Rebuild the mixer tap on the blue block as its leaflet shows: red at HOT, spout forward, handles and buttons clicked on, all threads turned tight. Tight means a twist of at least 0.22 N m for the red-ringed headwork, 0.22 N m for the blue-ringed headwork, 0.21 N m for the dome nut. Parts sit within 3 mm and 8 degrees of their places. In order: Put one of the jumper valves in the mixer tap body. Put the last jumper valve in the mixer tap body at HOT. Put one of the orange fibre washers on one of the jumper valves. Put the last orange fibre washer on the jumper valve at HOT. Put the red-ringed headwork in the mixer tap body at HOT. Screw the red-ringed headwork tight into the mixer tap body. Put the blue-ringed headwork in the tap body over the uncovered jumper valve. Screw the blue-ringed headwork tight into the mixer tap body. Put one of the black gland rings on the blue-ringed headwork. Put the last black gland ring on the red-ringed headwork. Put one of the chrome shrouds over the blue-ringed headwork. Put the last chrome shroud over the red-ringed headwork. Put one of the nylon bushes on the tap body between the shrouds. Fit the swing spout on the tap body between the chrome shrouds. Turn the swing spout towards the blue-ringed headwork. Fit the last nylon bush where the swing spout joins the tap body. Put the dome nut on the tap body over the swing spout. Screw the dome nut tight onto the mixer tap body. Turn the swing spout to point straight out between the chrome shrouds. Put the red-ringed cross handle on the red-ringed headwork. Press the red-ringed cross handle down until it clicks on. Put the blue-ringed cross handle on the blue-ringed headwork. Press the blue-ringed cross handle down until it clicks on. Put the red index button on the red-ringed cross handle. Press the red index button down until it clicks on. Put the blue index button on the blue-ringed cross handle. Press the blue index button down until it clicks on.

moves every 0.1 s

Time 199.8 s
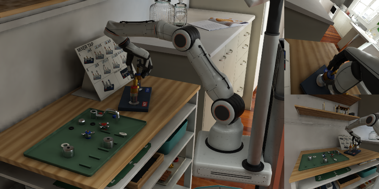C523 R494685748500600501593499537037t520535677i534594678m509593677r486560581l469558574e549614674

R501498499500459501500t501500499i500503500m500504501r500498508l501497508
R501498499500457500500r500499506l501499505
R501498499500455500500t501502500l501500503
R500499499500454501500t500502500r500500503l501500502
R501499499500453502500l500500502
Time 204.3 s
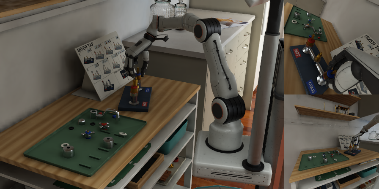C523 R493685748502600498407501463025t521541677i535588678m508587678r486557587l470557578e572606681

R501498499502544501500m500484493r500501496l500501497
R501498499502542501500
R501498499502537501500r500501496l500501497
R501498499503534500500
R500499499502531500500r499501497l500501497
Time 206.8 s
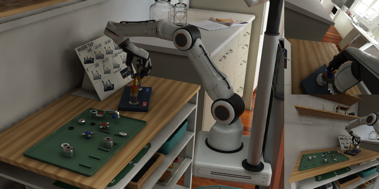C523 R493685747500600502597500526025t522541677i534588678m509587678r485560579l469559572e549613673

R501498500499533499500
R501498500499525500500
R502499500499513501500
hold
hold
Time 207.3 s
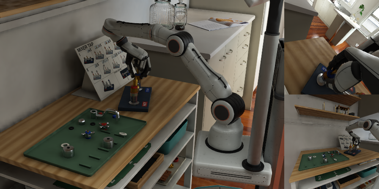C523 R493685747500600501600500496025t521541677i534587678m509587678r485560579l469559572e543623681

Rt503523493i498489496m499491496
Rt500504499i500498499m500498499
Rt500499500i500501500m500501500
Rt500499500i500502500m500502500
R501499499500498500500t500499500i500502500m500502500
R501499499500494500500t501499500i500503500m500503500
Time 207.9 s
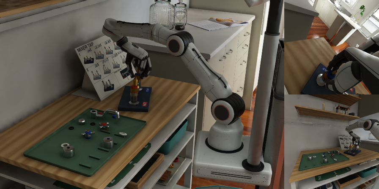C523 R493685747500600501600500498031t521537677i535590678m509589678r485560579l469559572e543622681

R501499499500485500500t501496499i500507500m500506500r500499502l501498503
R501499499500476500500t500497499i499506500m500506500r500499505l500499505
R500498499500468500500t500499499i499503500r501496507l501497508
R501498499500463500500t500502500r500498508
R501498499500459501500r500500506l500500504
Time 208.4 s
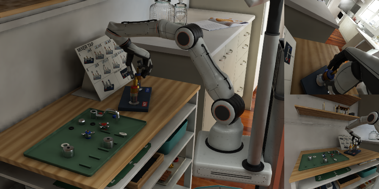C523 R493685748501600500586499551039t522535676i534595678m509596678r486557588l469556580e551611671

R501498499500456501500t500502501r500501505l501500502
R501498499500455501500r500500503l501500502
R500498500501454501500r500500503l501500502
R501498500501454501500r500499502l500500502
R501498499501455501500l500499502
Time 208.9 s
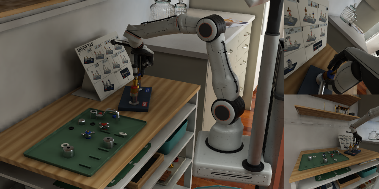C523 R493685748501600500518500598037t522537677i534595678m509596678r486557593l469556584e572598657

R501498499500458502500
R501499500500462502500
R501499500501466501500
R501498500501470501500
R501498500500474502500
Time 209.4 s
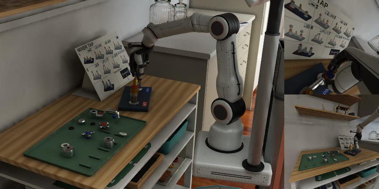C523 R493685748501600500454500589037t522537677i534595678m509596678r486557594l469555585e584595651

R501499500500477502500
R501499500500479501500
R501499501500481501500
R501499501499482501500
R500499500499483501500
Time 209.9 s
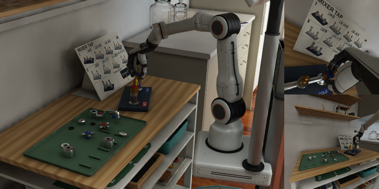C523 R493685748501600500425500566037t522537677i534595678m509596678r486557594l469555585e585595652

R500499500500488501500
hold
hold
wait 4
R500500500
hold
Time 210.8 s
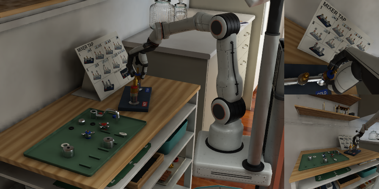C523 R493685748500600500420500560037t522537677i534595678m509596678r486557594l469555585e585595654

hold
Rt499503500i500499500m500499500
Rt499507500i500495500m500495500
Ri500495500
Rt500501499i500495500m500495500
Ri500495500m500495500
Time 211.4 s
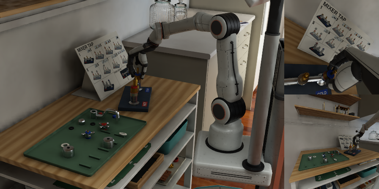C523 R493685748500600500420500560030t521539678i534591678m509591678r486557594l469555585e585595654

Ri500499500m500495500
Rm500495500
Rt500502500i500498500m500499500
Rt502516497i499490498m500494497r500501498l501501498
Rt503526493i498486496m499489495r500500496l501501496
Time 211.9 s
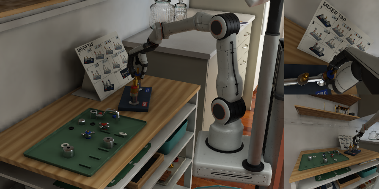C523 R493685748500600500420500560026t521540677i534588679m509586678r486557593l470556584e585595654

Rt503526492i498486495r500500496
R501499499500505500500t503527492i498485495m499488495r500500496l501501496
R501499499500511500500t503529491i497484495m500488495r500500496l501501497
R501499499500515500500t503526492i497485495m500489495r500500496l501501497
R501499499500517499500r500501496l500501497
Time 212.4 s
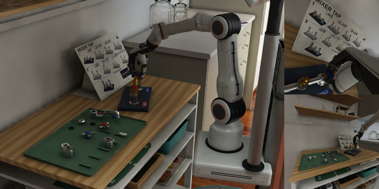C523 R493685748499600500432499573024t519541676i534587678m509586677r486557586l470557578e586595652

R501500499500517499500t505529491i497484495m500487495r500501496l500501497
R501500499500517499500t506532489i496482494m499485494r499501496l500501497
R501499499500518499500t507536488i496481494m499484493r499501496l500501497
R501499500500519499500t508536487i496481493m499483492l500501497
R501499500500514499500t508533489i497482494m500485493r500502498
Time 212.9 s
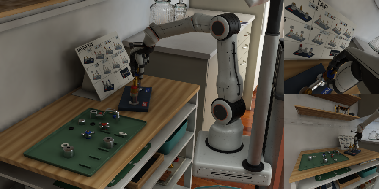C523 R493685748499600500459499591023t517541676i534586678m509586678r486558581l469559573e585595651

Rt509536487i496481493m499483492
Rt510536487r500502499
Rr499502499
Rt511536487
R501499500499506500500
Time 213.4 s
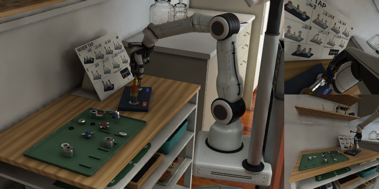C523 R493685748499600501461499592023t517541676i534587678m508586678r485561579l469559572e584595651

R502500500499514500500
R502499500500520499500
R501499499500523499500
R501499499500525499500
R501499499500527499500t514536487
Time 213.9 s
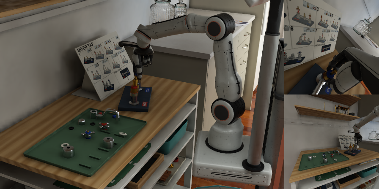C523 R493685748499600501499499600021t514542676i535587678m508584677r485561579l469559572e580596653

R500499500500520499500
R500499500499509499500t518536488i496480493m500485494
hold
Rt520536487
Rt519533489i495482493m500487494
Rt509515497i497492498m500494498
Rt499500500i499500500m500501500
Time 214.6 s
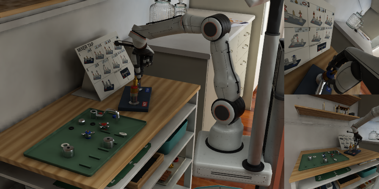C523 R493685748500600501511499599022t513542676i535586678m508584677r485561579l469559572e576597655

Rt500499500i500501500
Rt500499500i500502500m500502500
Rt501499500i500502500m500502500
R501499499500500500500t501497500i500503500m500504500
R501495499t506493500i499509499m500511500r500498506l501498505
